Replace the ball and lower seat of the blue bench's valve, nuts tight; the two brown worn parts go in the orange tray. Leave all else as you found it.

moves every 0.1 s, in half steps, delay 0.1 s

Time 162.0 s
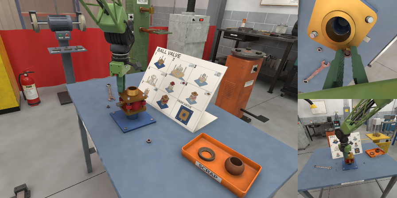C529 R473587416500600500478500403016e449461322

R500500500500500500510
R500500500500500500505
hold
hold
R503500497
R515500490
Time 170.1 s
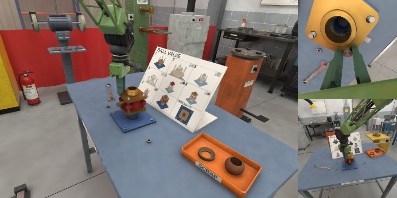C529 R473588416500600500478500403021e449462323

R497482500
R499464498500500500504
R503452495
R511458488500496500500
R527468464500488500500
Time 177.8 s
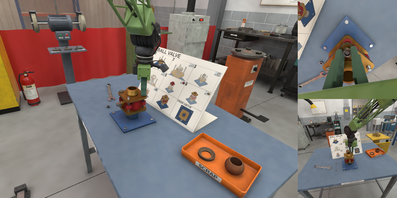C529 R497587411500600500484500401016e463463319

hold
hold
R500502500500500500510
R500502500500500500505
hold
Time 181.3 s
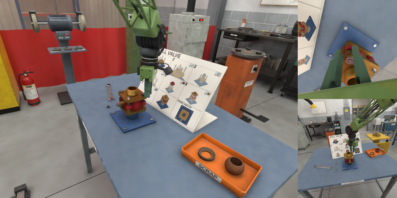C529 R500588411500600500477500403022e465464319

R446500511
R467502498
R510502484
R547498479
R552500488
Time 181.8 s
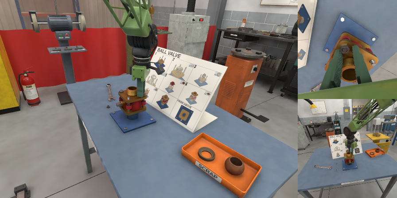C529 R497588410500600500478500402023e463463319

R533500502
R493500516
R457500520
R448500510
R466500500
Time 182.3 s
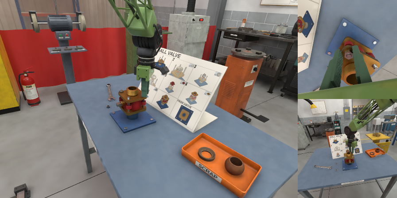C529 R495588412500600499478499403022e462463320

R504500486
R537500482
R541502489
R527502504
R499500511
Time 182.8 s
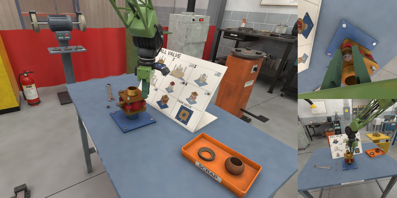C529 R500588410500600500477500403021e465463319

R481502505
R478500502
R488500502
R499500498
hold
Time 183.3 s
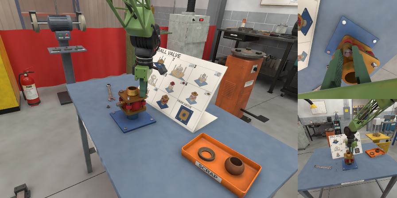C529 R497589411500600500477500403021e463463319

hold
R506500495
R517500489
R520500493
R514500504
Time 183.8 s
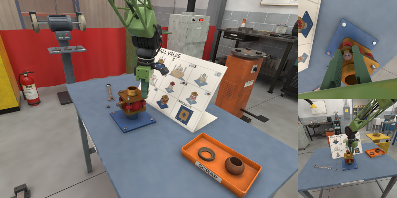C529 R499589410500600500477500403021e465463319

R490500516
R463500518
R458500509
R473500496
R507500484
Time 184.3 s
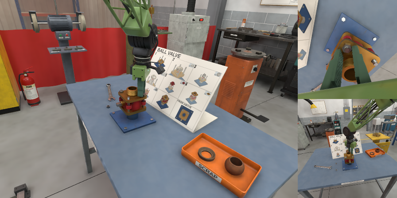C529 R493589411500600499478499403021e461463320

R536498483
R540502492
R528502503
R496502514
R464500517
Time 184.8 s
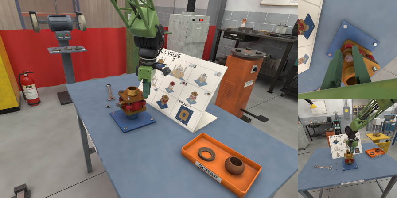C529 R500589411500600499477499403022e465464319

R456500510
R469500497
R498500491
R519500495
R521500500
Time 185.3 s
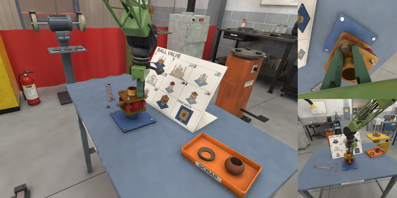C529 R495589411500600500478500403021e462463319

R513500500
hold
hold
R500482500
R498462501500500500504
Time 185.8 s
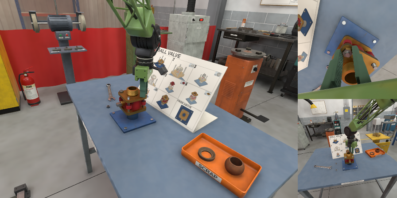C529 R497587411500600500477500403021e463463319

R494452502500496500500
R486458509500490500500
R461466522500474500500
R434476540500456500500
R413492552500446500500
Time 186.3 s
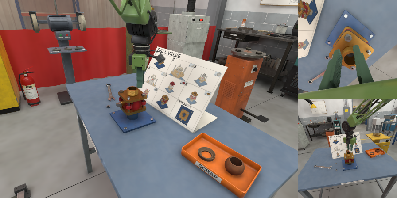C529 R489577415500600500496500400025e457460318

R408506556500440500500
R408522556500440500500
R411536553500442500500
R419552550500446500500
R429562543501452502500
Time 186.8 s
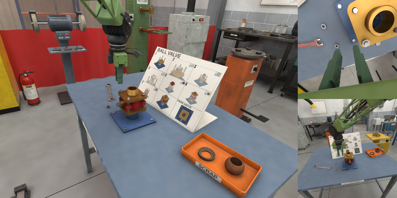C529 R465584429500600500548499412025e444468329

R443570535501462502500
R455574527500472500500
R465580521500478500500
R476582515501484502500
R488568507501492502500
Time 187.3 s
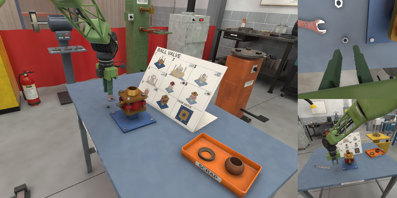C529 R453604436500600499569500428025e439480339

R494544502502496499500
R497520500
hold
hold
hold
R500514500
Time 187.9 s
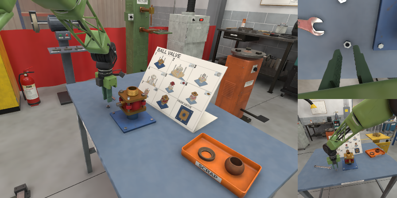C529 R452610436500600500570500429025e438483341

R500530500500498500500
R501540502
R502538499
R502532499
R500522500
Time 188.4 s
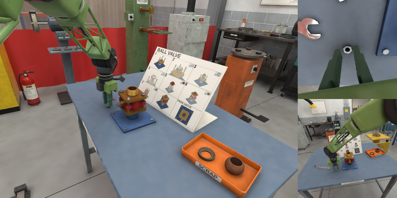C529 R453619436500600500571500429025e439488344

hold
hold
R500500500500500500488
hold
hold
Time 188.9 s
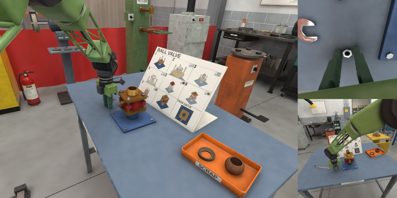C529 R453620436500600500571500429022e439489344

hold
hold
R500500500500500500496
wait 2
R500484500
R500464500
R502442499500498500500
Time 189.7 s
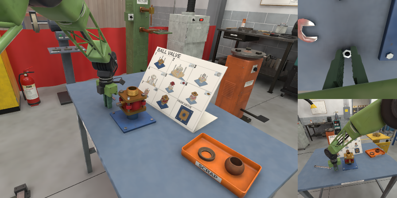C529 R453618436500600500571500429016e439487343

R506430498500494500500
R512426495498486501500
R516426494498478501500
R525430492500468500500
R532430492500462500500
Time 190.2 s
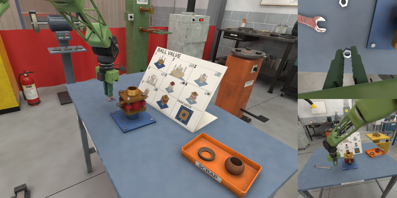C529 R455600435500600500579500439016e440477336

R539436488500454500500
R542444485500448500500
R547448484500442500500
R551454483500436500500
R554464484499432498500
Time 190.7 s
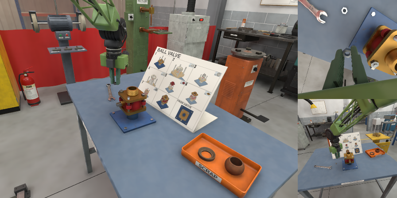C529 R467584432500600500598500482016e446469329

R554468484499432498500
R557476484500430500500
R558486483500428500500
R553490482500432500500
R547498484500442500500
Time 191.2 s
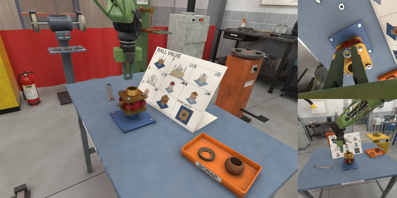C529 R480577428500600500592500540016e453467326

R531506490500462500500
R516516494499480498500
R506528498499490498500
R503534500
R500528500
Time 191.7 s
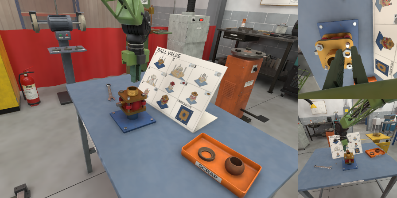C529 R488581426500600500574500567016e457469326

R498518501
R500508500
hold
R500500500
hold
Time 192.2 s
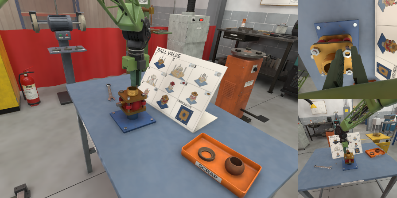C529 R488585426500600500574500567016e457470327

hold
R500502500
R499506498
R499508498
R498508501
R500508500
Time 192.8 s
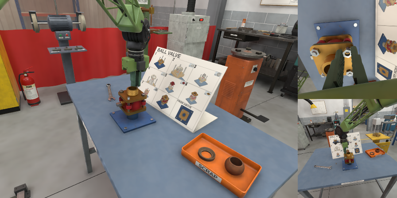C529 R487586426500600500574500567016e457470327

R500508500
hold
R500502500
hold
hold
R500502500500534500500
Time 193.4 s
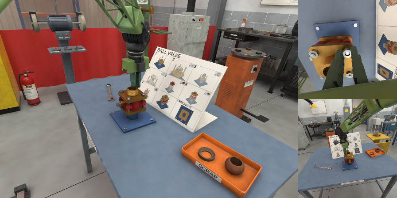C529 R487587426500600500574500567016e457471328

R500502500500568500500
R500502500500582500500
R500502500500582500500
R500502500500582500500
R500502500500580500500
